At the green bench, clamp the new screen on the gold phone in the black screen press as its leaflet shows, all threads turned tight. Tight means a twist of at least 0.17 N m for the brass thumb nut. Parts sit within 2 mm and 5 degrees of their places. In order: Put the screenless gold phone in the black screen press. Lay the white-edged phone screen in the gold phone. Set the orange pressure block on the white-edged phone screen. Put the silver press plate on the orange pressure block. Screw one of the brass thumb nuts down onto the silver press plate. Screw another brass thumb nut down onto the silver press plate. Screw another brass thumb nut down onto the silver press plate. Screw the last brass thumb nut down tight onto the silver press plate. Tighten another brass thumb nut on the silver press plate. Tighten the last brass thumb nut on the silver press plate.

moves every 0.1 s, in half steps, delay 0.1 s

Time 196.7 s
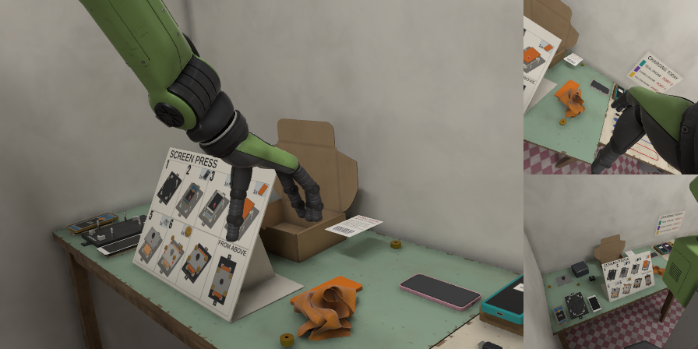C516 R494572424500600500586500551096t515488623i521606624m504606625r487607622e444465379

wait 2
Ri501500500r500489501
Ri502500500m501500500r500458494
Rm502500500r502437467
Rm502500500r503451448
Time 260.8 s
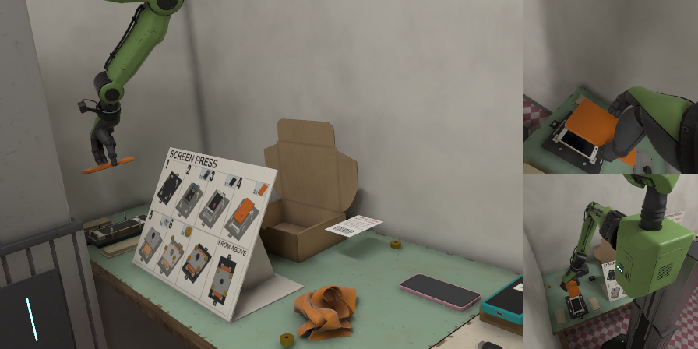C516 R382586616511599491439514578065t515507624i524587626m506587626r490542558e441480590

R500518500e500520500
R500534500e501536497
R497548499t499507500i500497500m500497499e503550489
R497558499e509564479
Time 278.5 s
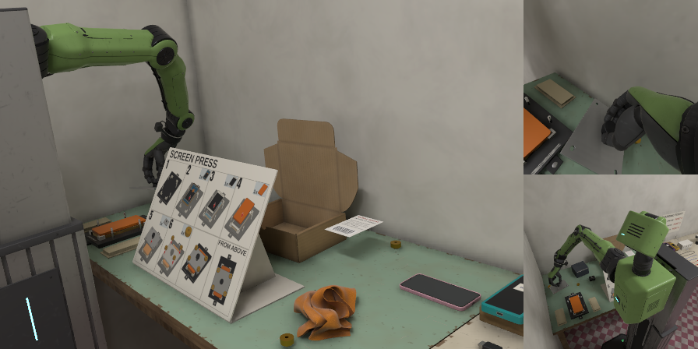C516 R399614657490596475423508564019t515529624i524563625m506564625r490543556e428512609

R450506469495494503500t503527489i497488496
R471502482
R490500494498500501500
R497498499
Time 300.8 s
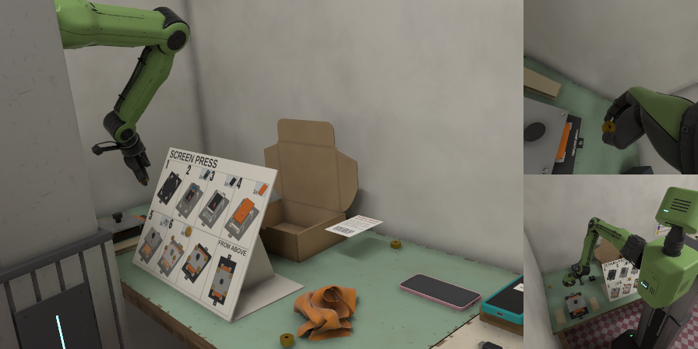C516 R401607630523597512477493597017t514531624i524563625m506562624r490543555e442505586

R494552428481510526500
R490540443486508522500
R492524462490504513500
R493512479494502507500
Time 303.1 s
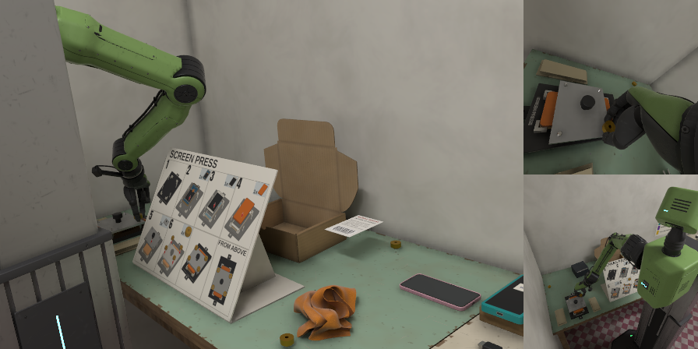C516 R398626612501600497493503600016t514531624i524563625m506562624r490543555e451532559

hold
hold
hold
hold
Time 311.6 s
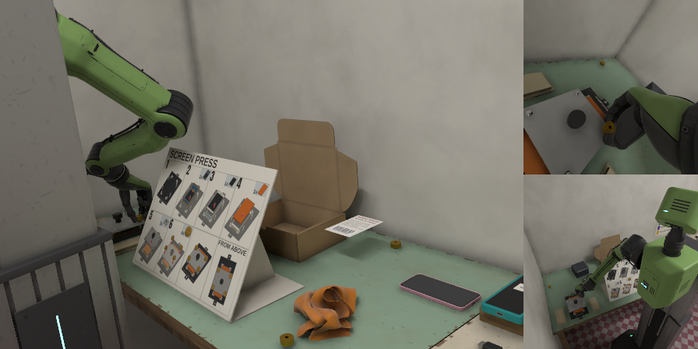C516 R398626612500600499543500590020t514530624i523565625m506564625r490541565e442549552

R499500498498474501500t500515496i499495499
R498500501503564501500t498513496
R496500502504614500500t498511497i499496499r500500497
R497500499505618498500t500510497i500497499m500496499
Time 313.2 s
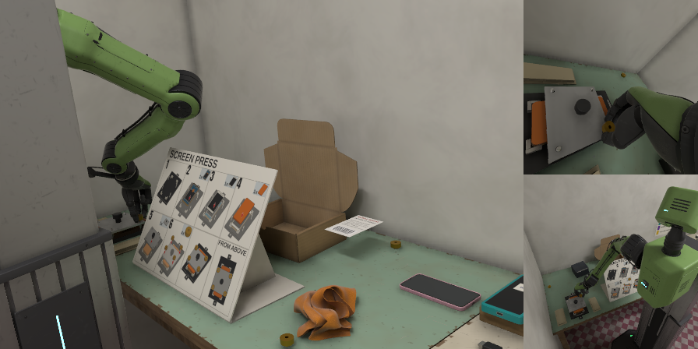C516 R398626612500600499523501597018t514531624i523564625m506564625r490540562e449539555

R497500499504608498500t500510497i499497499m500497499
R500500500500528500500t502503500i499499500m500499500r500500501
R503500501498438501500t503498500m500497500r500499506
R504500500496386502500t503503500i500499500m500498500r500500506
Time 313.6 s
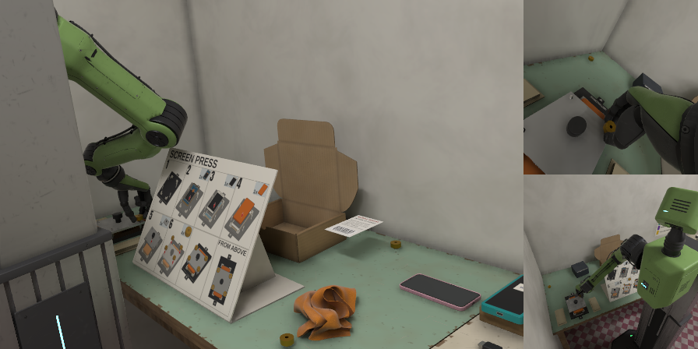C516 R398626612500600500562500579019t513531624i523564625m507565625r490540561e438554551

R501500497496390500500t501510497i500498499m500498499r500501501
R499500498498470501500t499512497r500500497
R498500501503560501500t498510497r500500497
R498500501504612500500t498511497i499496499m500497499r500500497
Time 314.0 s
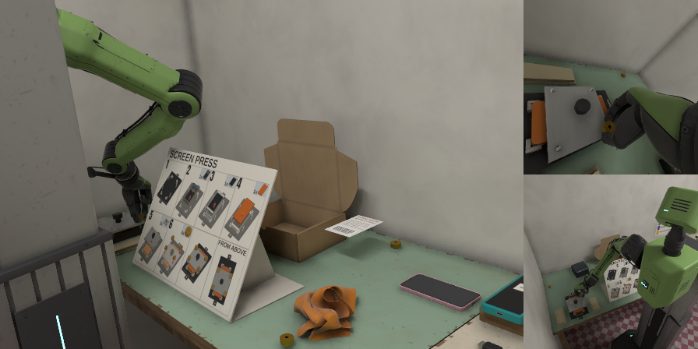C516 R398626612500600499523501597019t514531624i524564625m507564625r490540563e449539555

R497500499504608498500t500509498i499497500
R498500501499528498500t502503500i500499500m500499500r500500501
R501500502497438499500t503501500i500501500m500499500r500500505
R503500501496386502500t504505499i500498499m500497499r500500504
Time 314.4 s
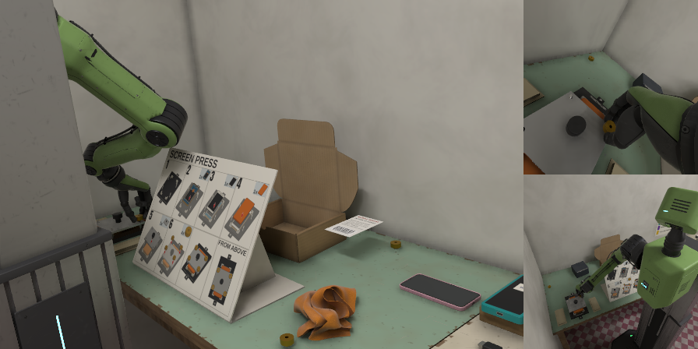C516 R398626612501600500561500579019t512531624i524564625m507565625r490540562e438554551

R502500499496392502500t502509498m500497499r500501499
R499500498498470501500t499510497r500500497
R498500501503560501500t497510497i499497499m500497499r500500497
R496500502504612500500r500500497
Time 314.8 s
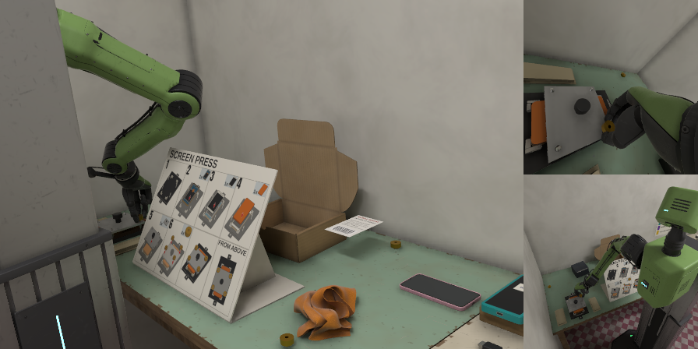C516 R398626612500600499523501597019t515531624i524565625m507564625r490541562e449539555

R496500500504608498500t500507498m500498499
R498500501499528498500t502502500i500499500m500499500r500500501
R503500501498438501500t504501500i500501501m499499500r500499506
R504498500496386502500t504506499i500499500m499496499r500500505
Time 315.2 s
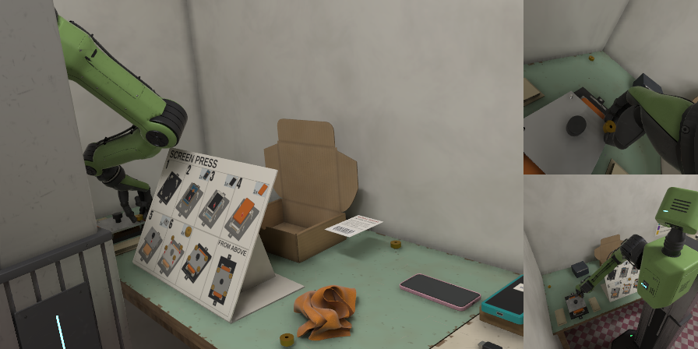C516 R398627612501600500561500579019t512531624i524565625m507565625r490541561e438554551

R502500499496392502500t502513496i499497499m500495498r500501500
R497500499498472501500t498513496r500500497
R498500501503562501500t497511497m500497499r500500497
R496500502504612500500r500500497
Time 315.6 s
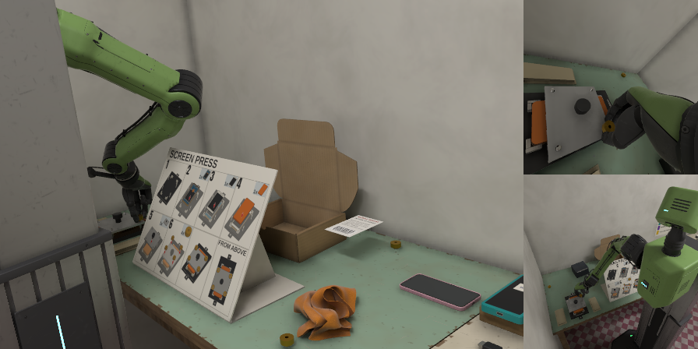C516 R398626612500600499532501595018t513531624i523564625m506564625r490540562e447543553

R497500499504608498500t500509498i500498500
R500500500499528498500t502503500i500499500m500499500r500500501
R503500501497438499500t504498500i500498500r500499506
R503500501496388502500t504498500i500497500m500497500
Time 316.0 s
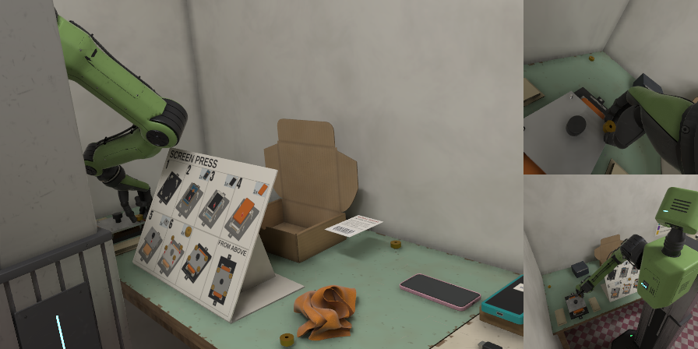C516 R398626612501600500561500579019t512531625i524565625m506565625r490541561e438554551

R502500499496394502500t503501500m500497500
R497500499498472501500i500499500m500499500
R496500500503562501500t500507498i499497499m500498499r500501499
R495500498504612500500t499509498i499496499m500498499r500500497
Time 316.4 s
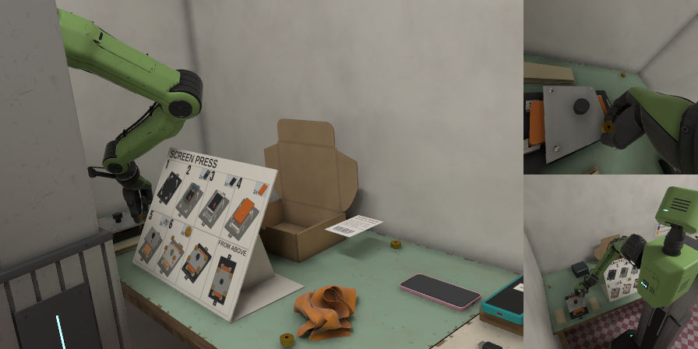C516 R398627612500600499533501595020t515529625i524564625m506563625r490540566e446544553

R495498498504608498500t500506498i500498499m500498499r500500498
R497498499502528499500t502501500i500499500m500499500r500499501
R501500502498440501500t502498501i500499500m500499500r500500502
R503498501496388502500t501501500
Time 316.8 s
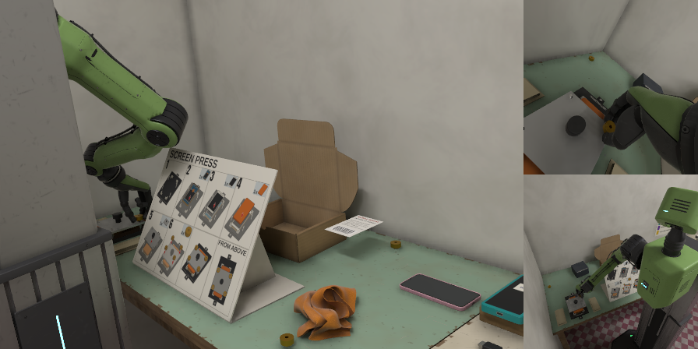C516 R398627612500600500561500579020t515530624i524565626m506564626r490540565e438554551

R501500497496394502500t500508498i500497499m500498499r500501500
R497500497498472501500m500497499r500500497
R496500500503562501500t500505499
R496500500504614498500t500504499m500498499r500500497
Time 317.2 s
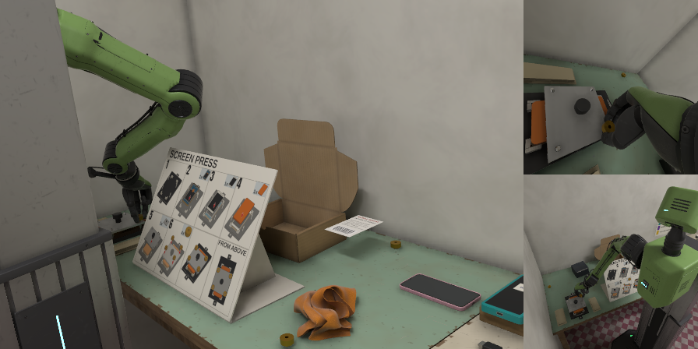C516 R398627612500600499532501595019t514530624i524564625m506563626r490540563e447543553

R497500499505616498500t502504499r500501498
R497500499503576497500
R499498498501532497500t502504499i499498499m500495498r500501499
Rt502505499i499497499m500494498r500501498
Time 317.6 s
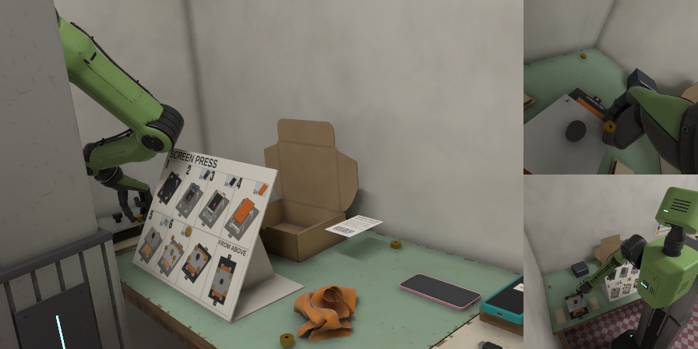C516 R398627612501600501576499565019t514531624i524564625m506565626r490541561e435556552

R499498498500502500500t502506499i499496499r500501497
R500500500500494500500t501504499i499497499m500496498r500500498
R501500502498452501500t500501500i500499500m500499500r500500501
R503500501496406502500t499500500r500499506
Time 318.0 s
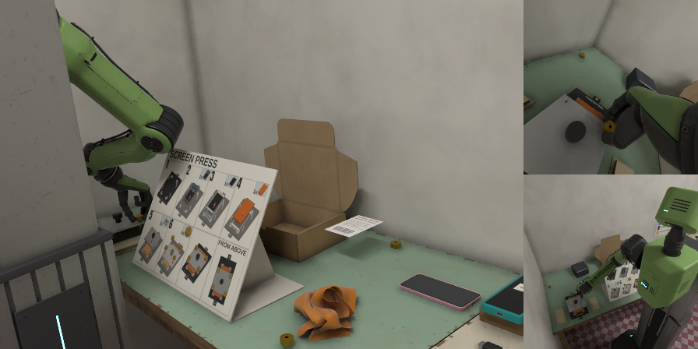C516 R398627612501600501574499567019t515531624i524564625m506564625r490542559e435557552

R502500499496382502500t500504499m500498499r500498507
R501500497496394502500t500509497i499498499m500496498r500499502
R499500498499474503500t500510497r500500497
R498500501503562501500t499509498i499497499r500500497
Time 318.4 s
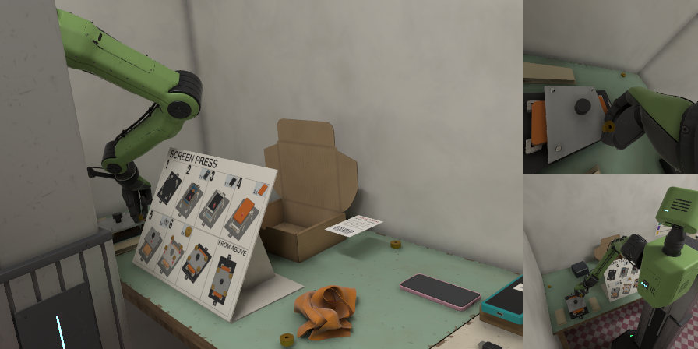C516 R398627612501600498511502599019t516531624i524564625m506564625r490540564e449539555

R498500501504612498500t499511497i499496499m500496499r500500497
R497498499504608498500t501509498
R498498501502528499500t502503500i500499500m500498500r500501500
R501500502498438501500t502501500i500501500m500499499r500500505
